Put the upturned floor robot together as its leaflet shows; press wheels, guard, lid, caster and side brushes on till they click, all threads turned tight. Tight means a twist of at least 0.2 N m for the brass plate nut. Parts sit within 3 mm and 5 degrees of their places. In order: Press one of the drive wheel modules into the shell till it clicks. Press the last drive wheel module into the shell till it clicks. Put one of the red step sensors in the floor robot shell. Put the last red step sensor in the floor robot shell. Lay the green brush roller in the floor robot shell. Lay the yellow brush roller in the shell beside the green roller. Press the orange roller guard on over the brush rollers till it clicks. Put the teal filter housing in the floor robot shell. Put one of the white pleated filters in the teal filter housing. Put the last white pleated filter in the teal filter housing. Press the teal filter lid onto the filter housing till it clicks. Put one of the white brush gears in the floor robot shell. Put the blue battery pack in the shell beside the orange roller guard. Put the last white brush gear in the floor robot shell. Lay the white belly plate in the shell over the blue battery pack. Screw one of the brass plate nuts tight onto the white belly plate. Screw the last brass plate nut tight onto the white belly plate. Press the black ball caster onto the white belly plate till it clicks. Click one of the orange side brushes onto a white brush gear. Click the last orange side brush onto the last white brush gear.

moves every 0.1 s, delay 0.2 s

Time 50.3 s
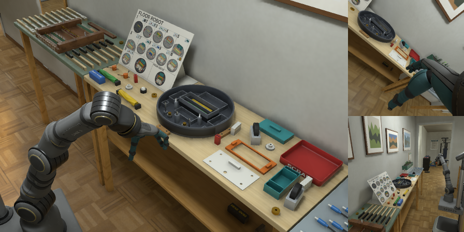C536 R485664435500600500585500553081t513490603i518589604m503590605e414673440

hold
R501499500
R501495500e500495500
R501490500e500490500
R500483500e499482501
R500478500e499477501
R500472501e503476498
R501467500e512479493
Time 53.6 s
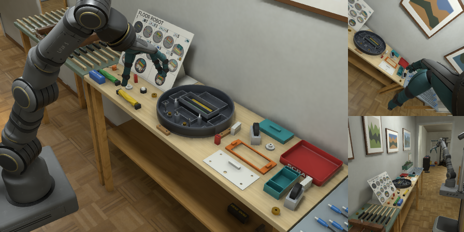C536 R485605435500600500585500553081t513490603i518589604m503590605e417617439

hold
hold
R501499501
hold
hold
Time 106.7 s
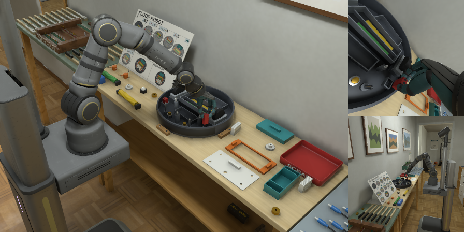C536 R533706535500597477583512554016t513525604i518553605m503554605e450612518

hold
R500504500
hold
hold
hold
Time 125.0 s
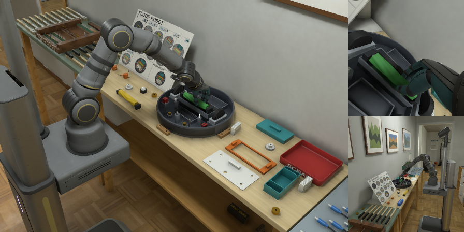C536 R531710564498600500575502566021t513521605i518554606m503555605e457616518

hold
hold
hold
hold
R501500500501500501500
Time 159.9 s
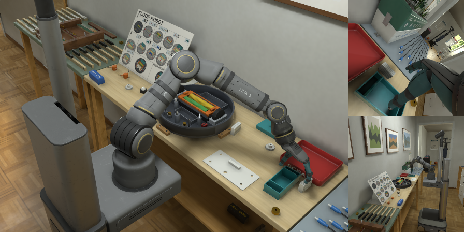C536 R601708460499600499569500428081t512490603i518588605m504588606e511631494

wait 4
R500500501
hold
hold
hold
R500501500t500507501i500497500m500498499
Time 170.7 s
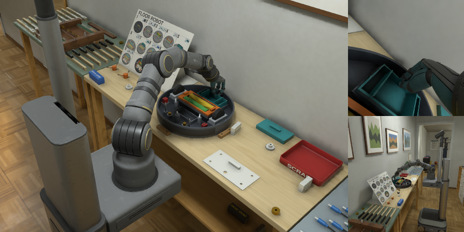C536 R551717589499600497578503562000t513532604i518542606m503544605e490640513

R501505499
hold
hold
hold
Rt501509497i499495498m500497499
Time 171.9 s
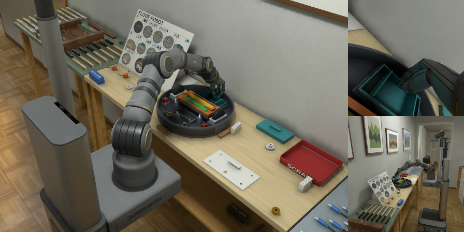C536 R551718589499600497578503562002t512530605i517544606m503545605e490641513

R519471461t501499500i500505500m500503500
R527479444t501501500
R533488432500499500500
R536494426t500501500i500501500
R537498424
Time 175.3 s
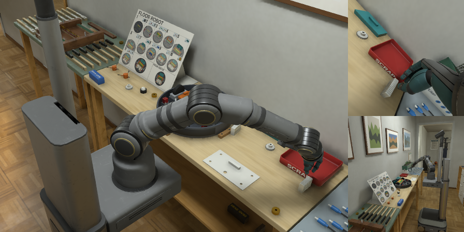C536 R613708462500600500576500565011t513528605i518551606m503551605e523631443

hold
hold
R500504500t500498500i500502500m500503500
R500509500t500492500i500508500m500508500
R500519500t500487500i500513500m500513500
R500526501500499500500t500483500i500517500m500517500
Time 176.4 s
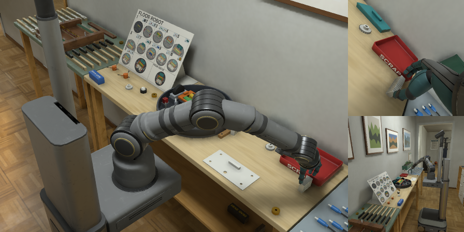C536 R613717463500600500576500565055t513506605i518573606m503573605e525635441

R500502500
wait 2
Ri500500499
Rt500501500i500499500m500497500
R501501500t500504500i500496500m500495500
R501501500i500494500
R501502499i500495500m500495500
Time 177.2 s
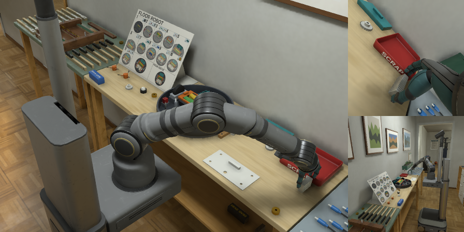C536 R613719462500600500576500565064t513501605i518578605m503577605e526636441

Rt500503500i500495500m500495500
Rt500503500i500495500m500495500
Rt500503500i500495500m500495500
Rt500503500i500495500m500495500
Rt500499500i500495500m501500500
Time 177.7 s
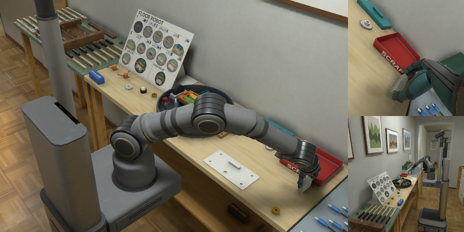C536 R613720462500600500576500565053t513505605i518571605m503569605e526636441

Ri500499500m501500500
Rt500505500i500498500m500499500
R500498501t500511500i500496500m500497500
R500494501t501513499i500494499m500496499
R500486501t501511499
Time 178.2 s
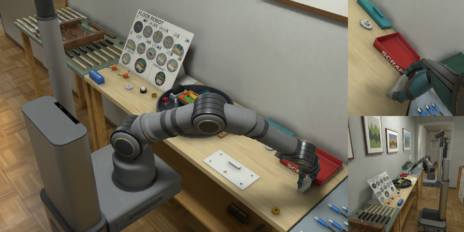C536 R613720462500600500576500565050t513505605i518568605m504568605e526636441

R500473501t501511499i500492499m500494499
R498459503
R491450515501500500500m500495499
R483448530
R472459548
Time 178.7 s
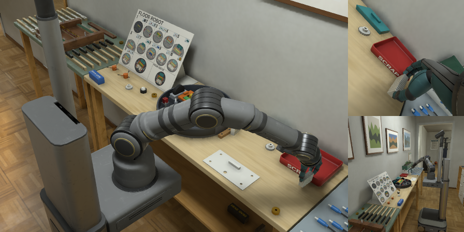C536 R613711463500600500576500565048t513507604i518567605m504567605e524633442

R465473561501499499500
R460487568
R459494571501499499500
R458498571
R458499572501500499500
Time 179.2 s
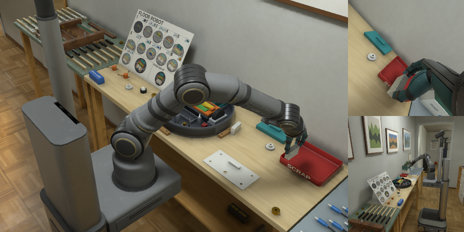C536 R602698482502600501575498566048t513507604i518567605m504567605e514620449

R458500572
R458500572502500499500
R458500572
R458500571502499499500
R458499572
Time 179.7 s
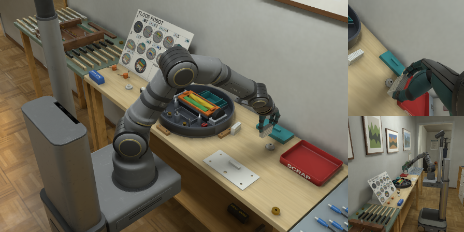C536 R585698511503600502575496566048t513507604i518567605m504567605e506613460

R457499572501499499500
R457499572
R458499572501500498500
R458499573
R457499573502500498500
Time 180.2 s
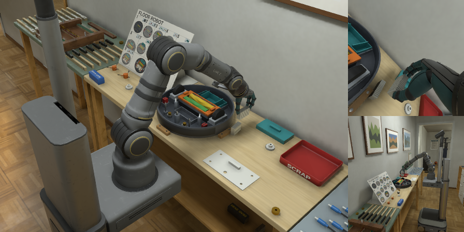C536 R569698538504600503575495566048t513507604i518567605m504567605e498612474

R457499573
R457499573502499498500
R457499572
R457500572
R458502569
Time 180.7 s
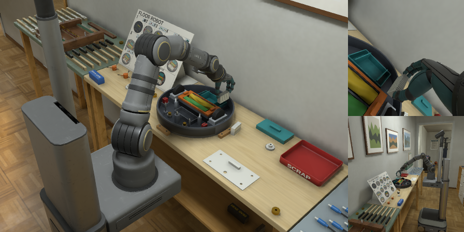C536 R553698567506600505575492566048t513507604i518567605m504567605e487616491

R461505564502500498500
R470512550
R480517534
R489517518
R496513508
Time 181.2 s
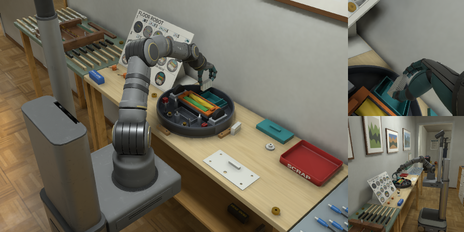C536 R538700592508599506574490566048t513507604i518567605m504567605e478626506

hold
R500503500
hold
hold
hold
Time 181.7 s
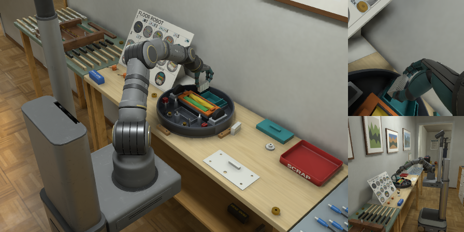C536 R536704595508599507574489566048t513507604i518567605m504567605e477631510

Rt499512499
hold
R502499498
hold
hold
hold
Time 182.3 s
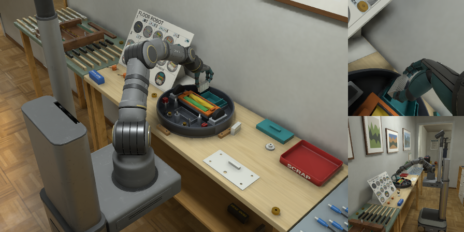C536 R536705595508599507574489566048t512507604i518567605m504567605e477631510

Rt501512499
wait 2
R501500499
R501502499499501500500
R501504499
R501506499
R502506499t502512500i499494499
R502506498
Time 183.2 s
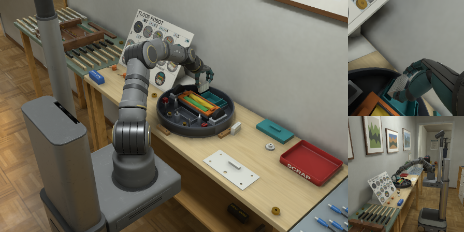C536 R536705594508599506575490566048t512507604i518567605m504567605e477631510

R503505497
R502504498
R501504498
R500504499
hold
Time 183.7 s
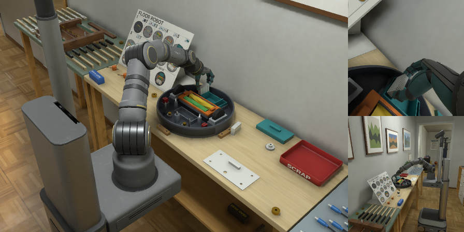C536 R536708594508599506575490566048t513507605i517567605m504567605e477632511

R501502500
R500501499
R499501498
R498501498499500500500
R499501499498500502500t499511499
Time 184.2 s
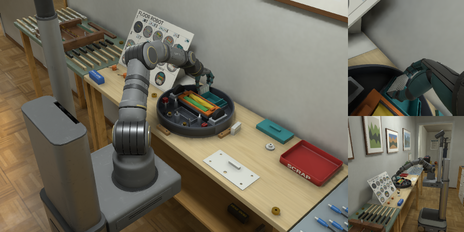C536 R536709594508599506575490566048t513507605i517567605m504567605e477632511

R501502500496500504500
R504503502494500507500
R504504502494500507500
R503505502
R502506501
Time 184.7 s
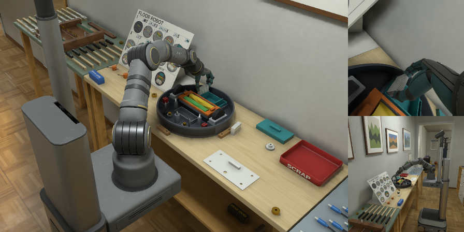C536 R536709594504600501575496566048t512507604i517567605m504567605e479633511

R500499500500500500500
R500499500
hold
hold
hold
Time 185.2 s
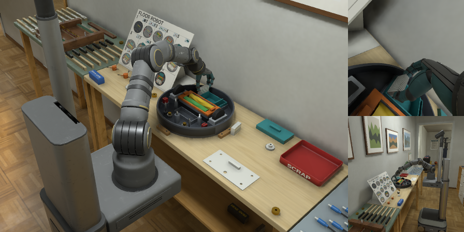C536 R536710594501600499575500566048t512507604i517567605m504567605e481634512

hold
R501494500500500501500
R501491500
R500489500498500497500
R498491501497500493500t502512500
R497493501496500489500
R497494501496500488500
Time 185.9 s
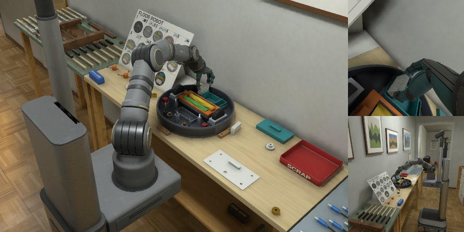C536 R537708595502600499575500566048t512507604i517567605m504567605e481634511

R498496501497500491500
hold
hold
R501499500500500499500
hold
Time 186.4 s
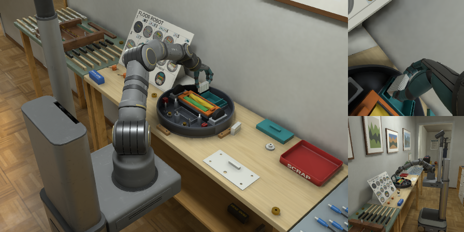C536 R536706595514599494575493566048t513507605i517567605m504567605e476635513

R501499499
hold
Rt500511499
hold
R501500499500498500500
R502501498500497500500
R502503498
R502505498
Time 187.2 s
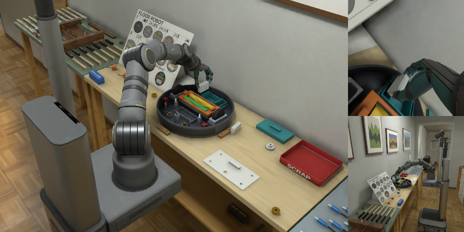C536 R536706595515599494574493567048t513507604i517567605m504567605e475635513

R502506498
R502506498
R502504498
R501504498
R501503499
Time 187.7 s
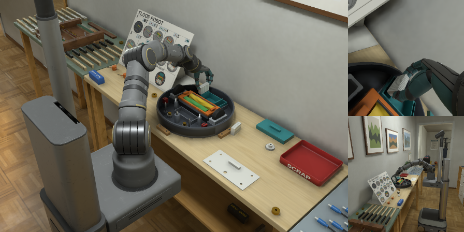C536 R536708595515599494573493568048t513507604i517567605m504567605e476635513

R501504499t499511499
hold
R500502499
R499501498
R498500497
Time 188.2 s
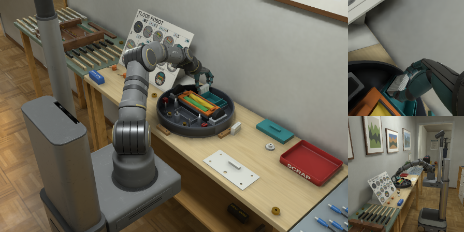C536 R537709594515599494573493568048t513507604i517567605m504567605e476636514

R499500498499500501500
R501500499498500503500
R503501501496500506500
R504502502494499507500
R504504502495500506500
